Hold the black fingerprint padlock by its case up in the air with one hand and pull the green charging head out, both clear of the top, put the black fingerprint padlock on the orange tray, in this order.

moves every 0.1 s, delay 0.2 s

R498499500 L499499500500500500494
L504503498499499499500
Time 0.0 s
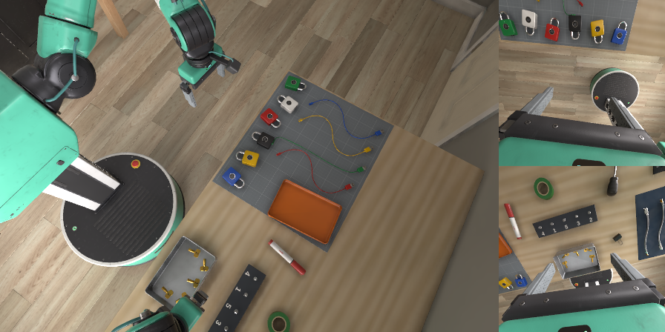C572 R457675221500600500438500421110e372634187 L463674364500600500439500421110e411592437

L513509494498498497485
L525516490497498494500
L535522486495497492488
L540526484494496491500
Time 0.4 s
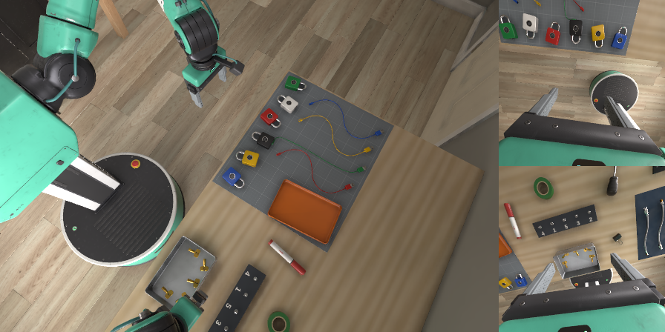C572 R457675221500600500438500421110e372634187 L467677363502600498440500420092e413593437

R499499500 L542527484494495490489
L541527484494495490500
L540527484494496490493
L538530485494497491500
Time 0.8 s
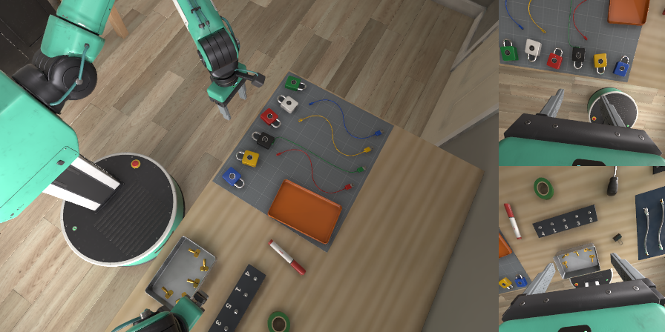C572 R458675221500600500438500421110e372634187 L484688356515599491445501416069e426601435

L536533486495497492496
L531538488496497493500
L526541489497498495500
L518538491
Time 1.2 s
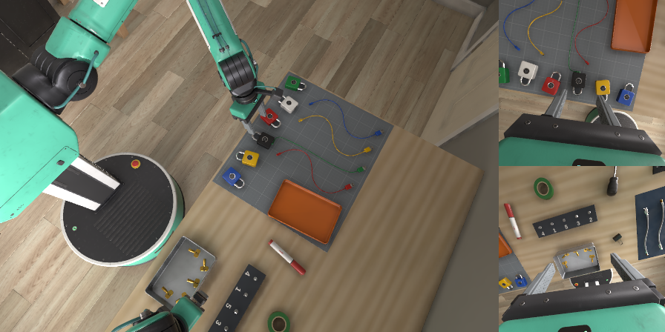C572 R457675221500600500438500421110e372634187 L500702350526595485450500414058e438614434

L512530495499500498500e509564504
L506518499e502548504
L501506500e500526502
L498500500
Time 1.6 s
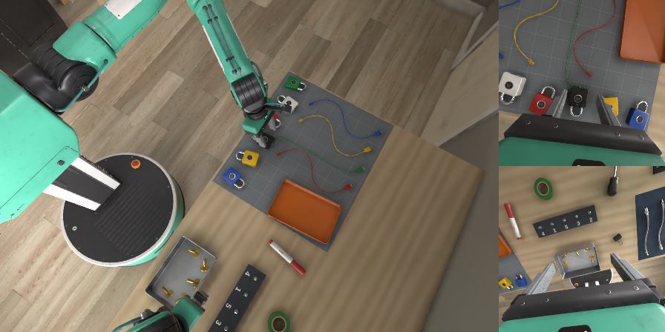C572 R458675221500600500438500421110e372634187 L507716347529594483451499413058e446638435

hold
hold
hold
hold
L497497502
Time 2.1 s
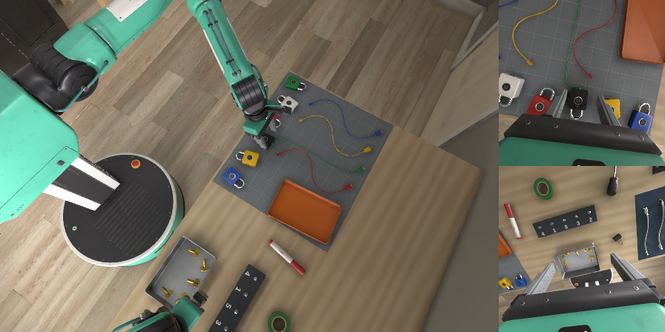C572 R457675221500600500438500421110e372634187 L508718347530594483451500413058e446643435

L496497502
hold
hold
hold
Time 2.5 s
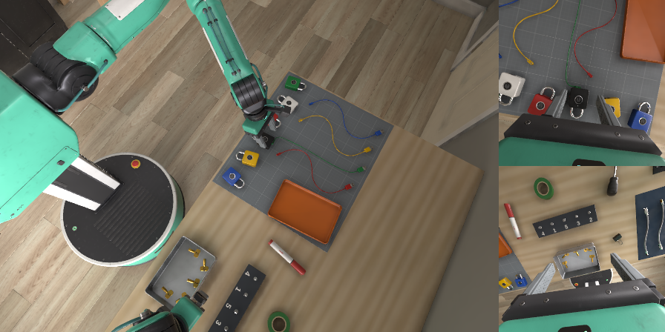C572 R457675221500600500438500421110e372634187 L507718347530594483451500413058e446640435

L496511504500499500500
L493523506500498500500
L493528505
L496523502
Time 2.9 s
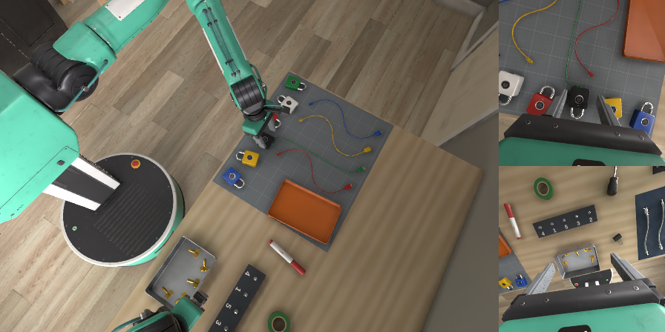C572 R457675221500600500438500421110e372634187 L506721348530594483452500413058e446640435

L498513501
hold
hold
L498498500500500499473
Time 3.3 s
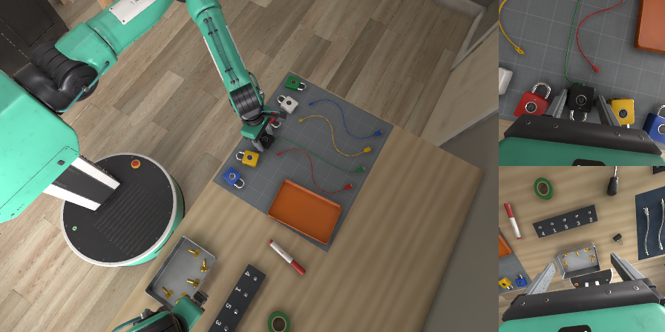C572 R458675221500600500438500421110e372634187 L506729349530594484452500412058e446646435

hold
L499499501500500500500
hold
hold
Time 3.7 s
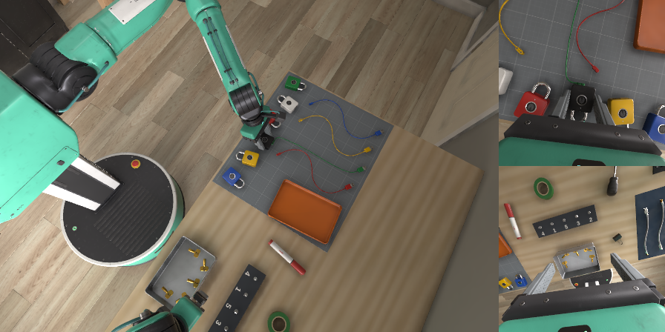C572 R457675221500600500438500421110e372634187 L505729349530594484452500412044e446646435

hold
R502501506502501498496 L500487500
R507503513504501495489 L502476498500502500500
R511506520506502493500 L505469493499508499500
R514506524508503491492 L507471488497514499500
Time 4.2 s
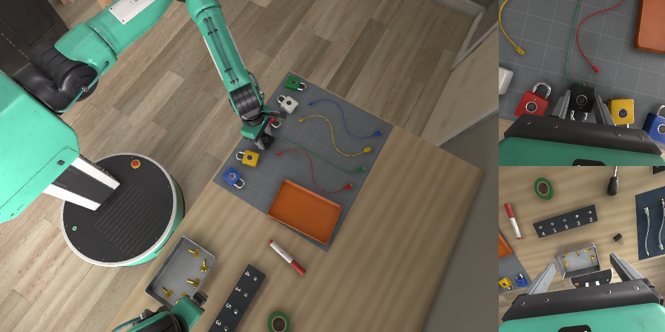C572 R458676222501600500438501422106e372635187 L506728349530594484452500412044e446645435

R516507528509503490500 L507478486496518500500
R516507528509503490493 L505486485496519500500
R516507528509503491500 L505491486496519499500
R516507527509503491493 L504493487496519499500
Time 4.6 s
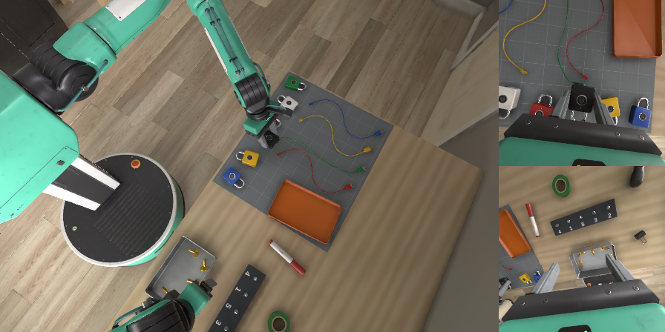C572 R464678231513599510436516425091e373639188 L509717345527593476438497422044e446643435

R516507527509503490500 L504493487496520499500
R516507527509503490492 L503493486496520500500
R516507526509503490500 L504493487496519500500
R516506526509503490493 L504493487496519499500
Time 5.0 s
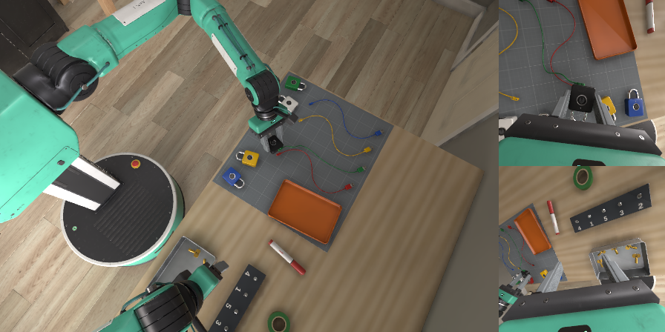C572 R472682243526594522437534430077e375646189 L511715339518591464419493442044e446659434

R515506527509504490500 L504494487496519499500
R515505527509504490493 L503493487496519499500
R516506527509503490500 L503493487496519499500
R516506526509503490492 L503493487496519499500
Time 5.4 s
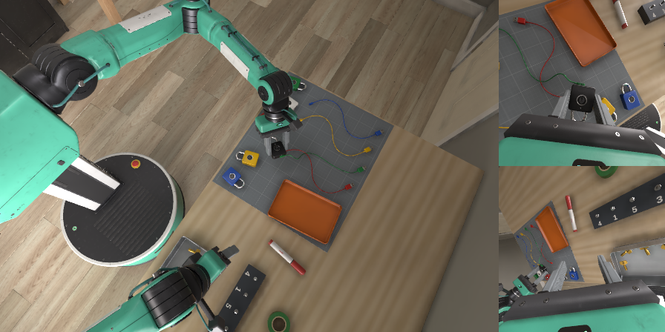C572 R479685254540586531439550439062e377653191 L513713333507589455406491468044e449671428

R515506526509503490500 L504494487496519500500
R515505527509503490493 L504493488496520500500
R516505527509503490500 L503493488496520499500
R516505526508503490493 L503493488496519499500
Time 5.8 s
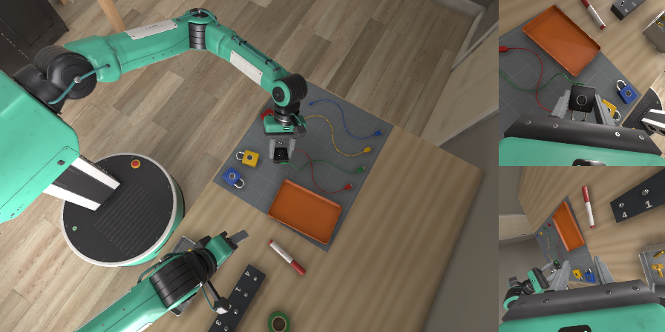C572 R486688265553575540445566449047e379661195 L515711327493586450401490496044e453680420

R515505526509503490500 L503494488496519499500
R515505525509503490492 L504494488497519500500
R515505526509504490500 L504494488497519500500
R515505525509504491493 L504493489496519499500
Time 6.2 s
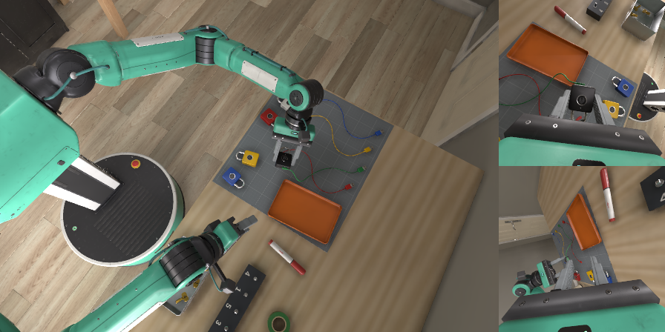C572 R493690275563564545452577458033e381669200 L517709323481583448403491522044e459684409

R516505527509503491500 L503493489496519499500
R517505526508503490495 L503493489496519499500e515495471
R518506525507503492500 L503494489496519500500e516488473
R519507522505502494500 L503494489496519500500e516482476
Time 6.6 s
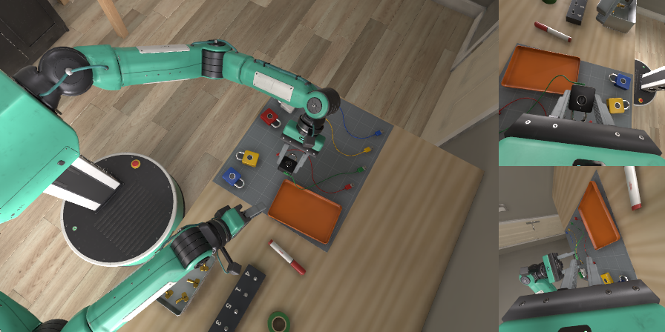C572 R501693287573547549462588472018e384678208 L519706317465580452415493552044e465685397

R519507520503501495500 L503494489496519499500e517479476
R518507516502501497500 L504494490496518499500e515478477
R514505512502501498500 L503494492497515499500e513481478
R510503508 L502495494498511499500e509485483
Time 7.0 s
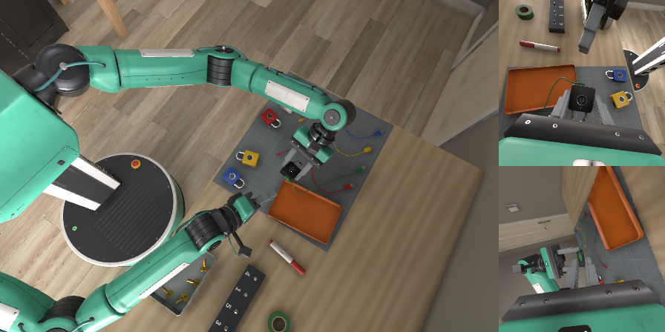C572 R508696296578537550469593480013e388684219 L520705313453578458430496571044e471679388

L500497497499506499500e506491489
hold
L498499500500500500500
R498499500
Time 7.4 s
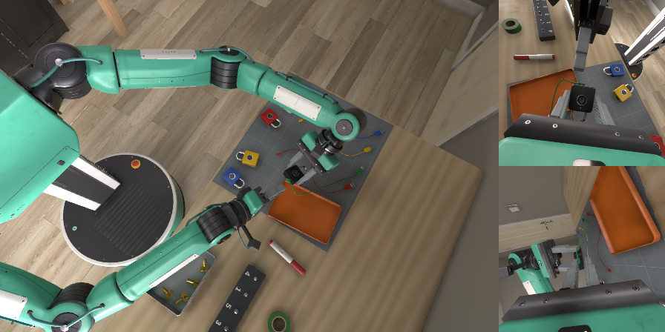C572 R515699300579534551471594482013e391684225 L522703309446577465446500584044e475673382

hold
hold
R497498500
L499498499
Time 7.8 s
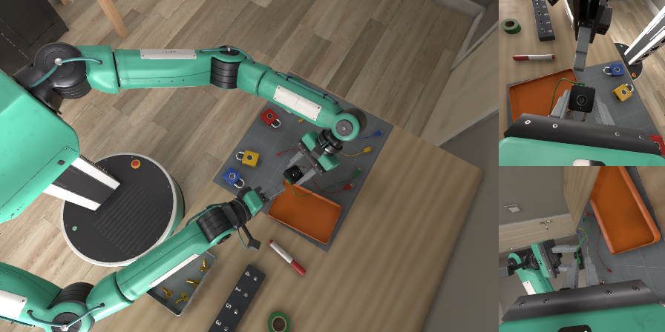C572 R515699300579534550471594482013e391684225 L522703309446577465446500584044e475673382

R497498500
hold
hold
R500497503
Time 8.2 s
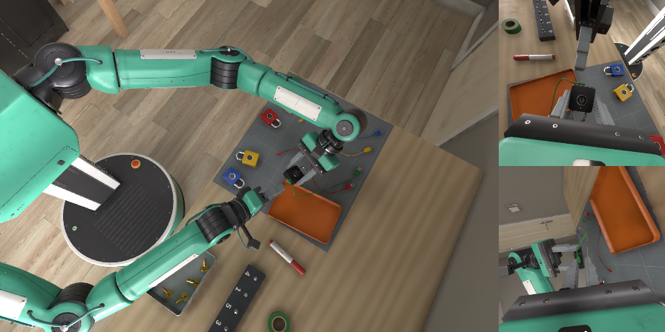C572 R514699300579534550471594482013e390684225 L522703309446577465446500584044e475673382

R503497506
R505496508
R507497509
R507499508
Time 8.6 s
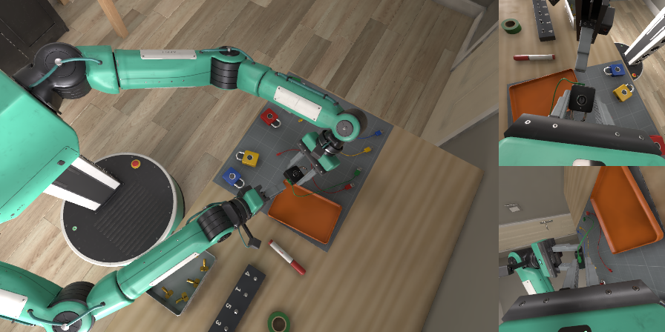C572 R515698301579534550471594482013e391683226 L522703309446577465446500584044e475673382

R505501505
R503500503
R502499502
R500499502
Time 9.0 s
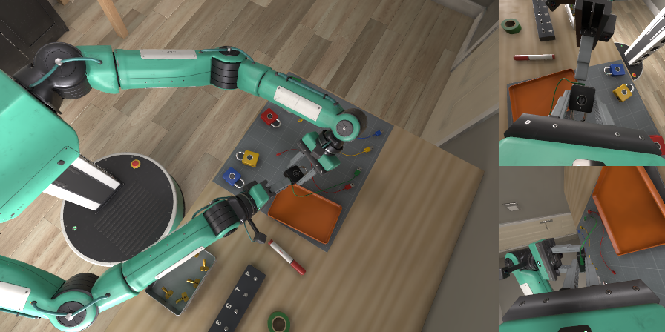C572 R519699304579534551471594482013e394681231 L522703309446577465446500584044e475673382

hold
hold
R498498500500500500487
hold
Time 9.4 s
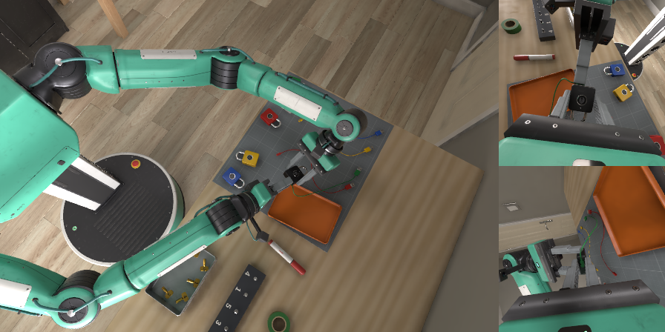C572 R520699305579534550471594482013e394681232 L522703309446577465446500584044e475673382

hold
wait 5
R497498500
hold
hold
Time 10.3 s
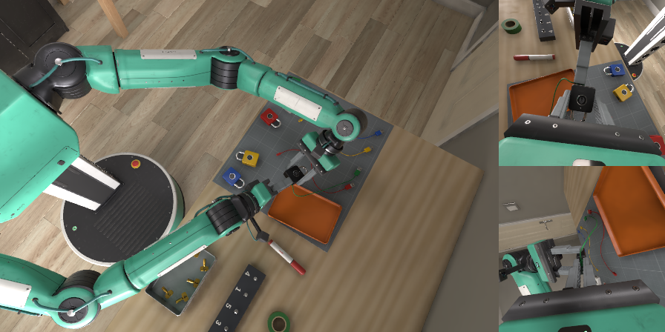C572 R520699305579534550471594482006e394681232 L522703309446577465446500584044e475673382

R495497499
R492496497
R486493493
R482492489
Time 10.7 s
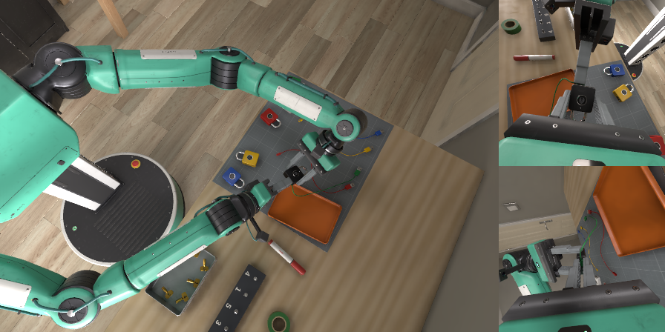C572 R520699305579534550471594482006e394681232 L522703309446576465446500584044e475673382

R482492489
R485493492
R491496496
hold
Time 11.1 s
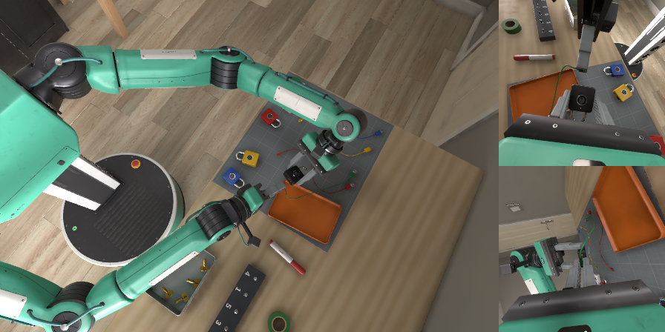C572 R514696301579534550471594482006e391683225 L522703309446577465446500584044e475673382

hold
hold
hold
R496503501496499501500 L500498496501498499500
R493508503491497502500 L502497493502496498500
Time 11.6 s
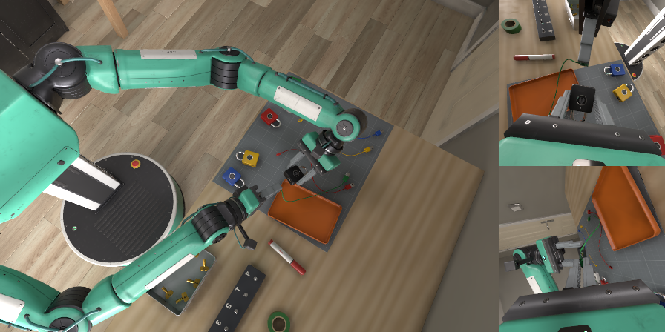C572 R512696300579534550471594482006e390684223 L522703309446577465446500584044e475673382

R491514504487495504500 L503497490503494497500
R489518505484493505500 L504496488504492497500
R488520505482493506500 L506496487504492496500
R488520505482493505500 L506496487504492496500
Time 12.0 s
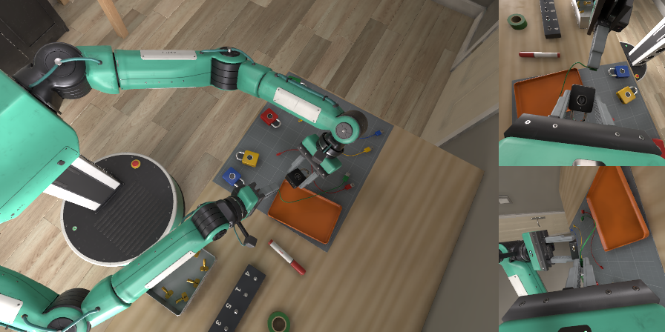C572 R511699301576542549469591471006e391680222 L523703307449579465442499581044e475672381

R488519505482493505500 L506497487504491496500
R488519504482492505500 L506497487504491496500
R490516503483491503500 L506496487504491496500
R491513503484490500500 L506496487504492496500
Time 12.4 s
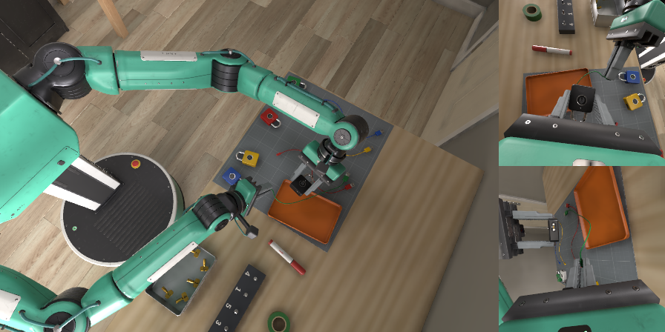C572 R506709303567561543467575443006e394673224 L527702301459584464431498572044e476671378

R492510502485488498500 L506497487504492496500
R492508502485487498500 L506497487504491496500
R493507502486487497500 L506498487504491496500
R494505503486487496500 L506500488504491496500
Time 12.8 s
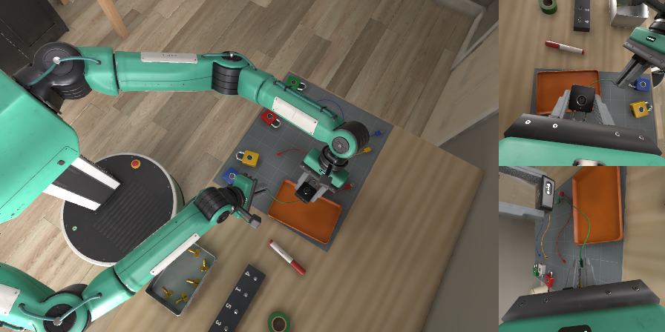C572 R503715304560570537478560423006e396669226 L530701295468588465423498564044e477670375

R494505502487486495500 L506503487504492496500
R495504501487486495500 L505505488504492496500
R495504501488486495500 L505510489504493496500
R495503501488486495500 L504514492503494497500
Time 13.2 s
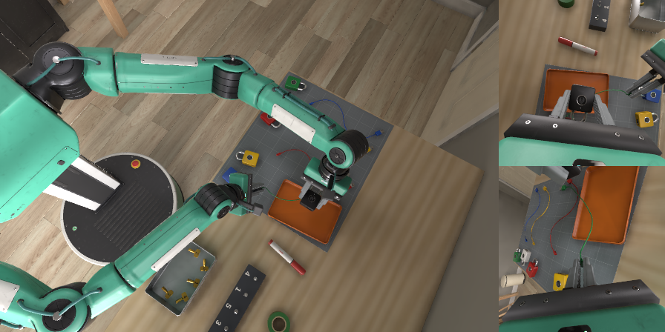C572 R501717305557574535497544410006e397666228 L533702290478592467416499554044e477670372

R495504501488486495500 L502515494502496498500
R495504501488485495500 L500514497501497499500
R495503502488485495500 L499513499
R495503502488486495500 L499513500e500502498
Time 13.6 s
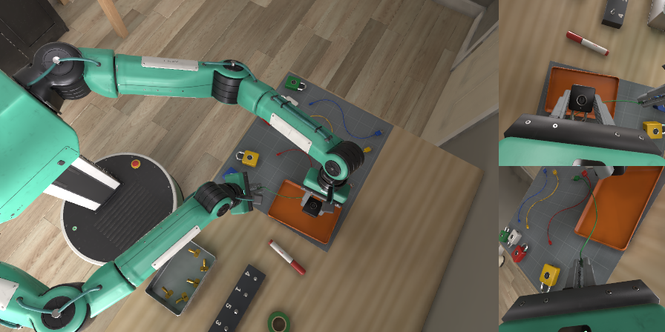C572 R500720306556576533519527406006e398663228 L535708287484594469412500547044e477671369

R495504502488486495500 L499513500
R495506501488486495500 L499513501
R495508501489486495500 L498513500
R496510501490488495500 L499512500
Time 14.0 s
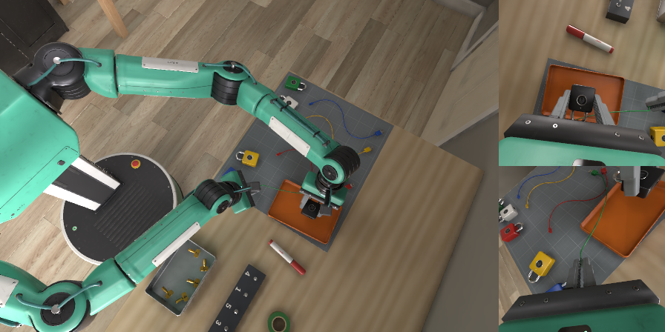C572 R498722307554578531540508409006e399661230 L535715286484594469411500546044e477673369

R497510500494493497500 L499509500
R498508500498498499510 L498506500
R498505499500500500508 L498503500
hold
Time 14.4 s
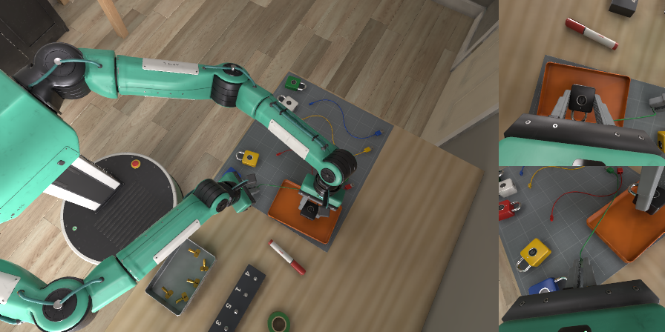C572 R498726307554579529552496415006e399661231 L535720287484594469411500546044e476675369

hold
hold
hold
hold
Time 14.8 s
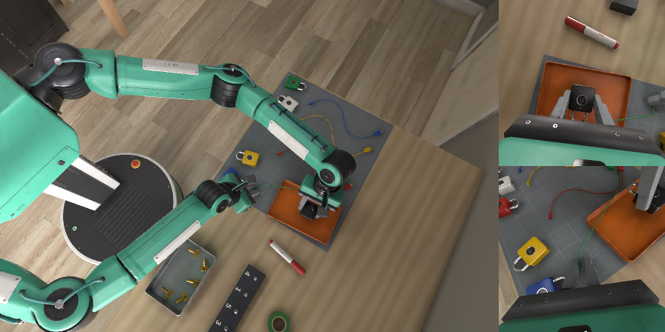C572 R497727307554579529552496415014e399662231 L535721287484594469411500546044e476675369

hold
hold
R499499500
hold
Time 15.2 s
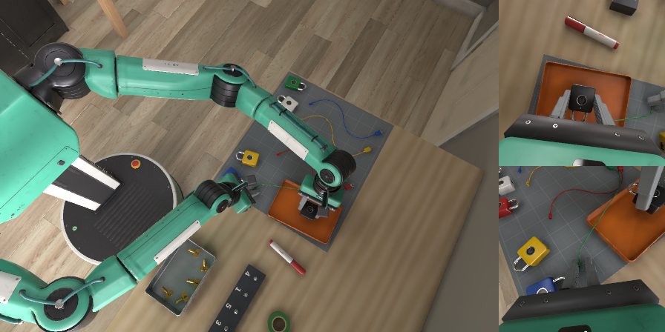C572 R497727307554579529552496415014e399662231 L535721287484594469411500546044e476675369

hold
hold
L498502500
L499506500
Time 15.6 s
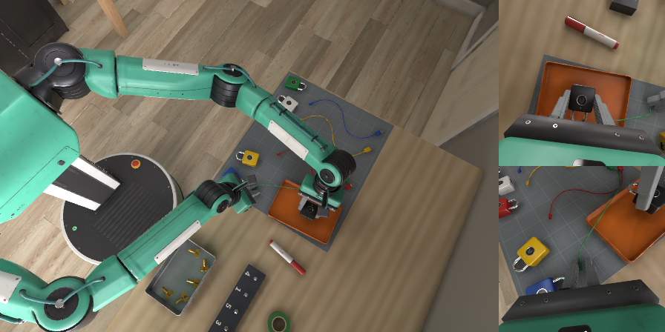C572 R498727307554579529552496415014e399662231 L535721287484594469411500546044e476675369

L499511500
L499513500
L498511500
L498506500
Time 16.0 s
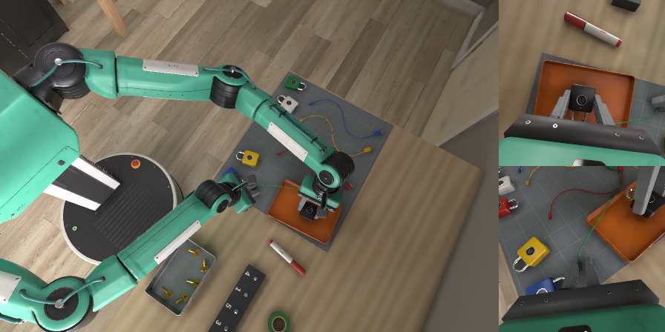C572 R498727307554579529552496415014e399662231 L535725287484594469411500546044e476677369

L499503500
L499502500
hold
hold
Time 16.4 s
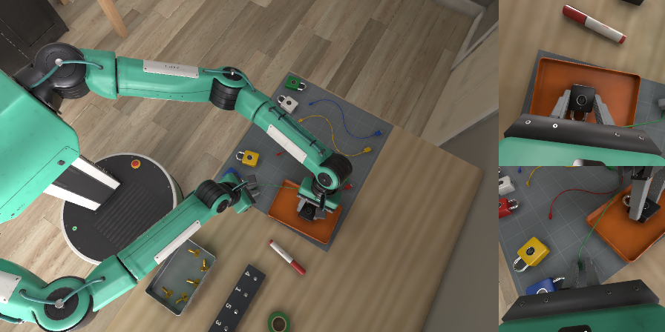C572 R498727307554579529552496415014e399662231 L535728287484594469411500546044e475678369

R494492497500500500503 L498499500500500500516
R488484494
R483475490 L498497499
R479469489500500500511 L498495499
R479464488 L498487500
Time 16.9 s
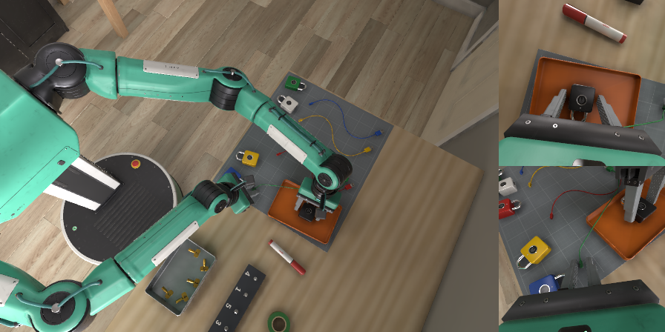C572 R496724306554579529552496415017e398660228 L535728287484594469411500546060e475678369

R480461487500500500521 L499477502
R483457487e491479479 L499465506e503494498
R485456487500500500511 L498457512500500500510e504483508
R488463489 L497454522
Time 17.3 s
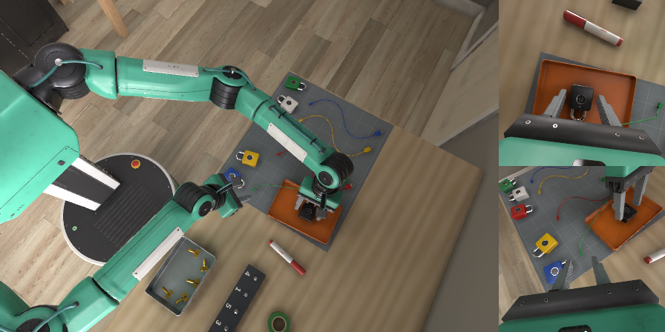C572 R489713302554579529552496415038e395650218 L535725286484594469411500546060e476677369

R491473492 L498456531
R495486496 L497466529
R498494499 L498475522
L498486511
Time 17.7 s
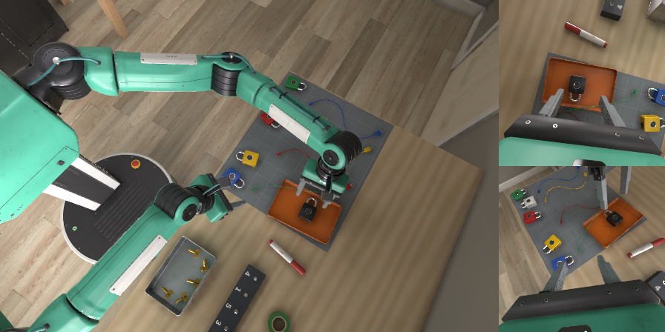C572 R483696296555579529552496415060e392642211 L535706295484594469411500546070e476670377

hold
hold
hold
hold
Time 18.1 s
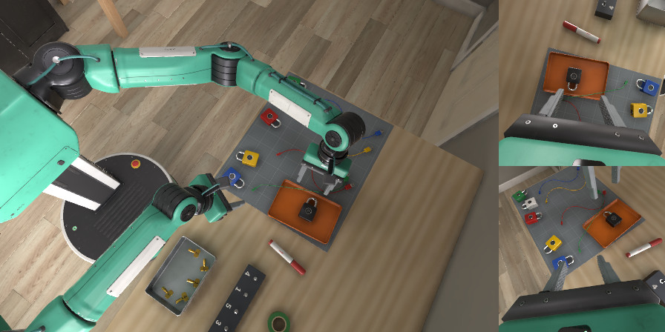C572 R483695296554579529552496415060e391642211 L535700301484594469411500546070e476668381

hold
hold
hold
hold
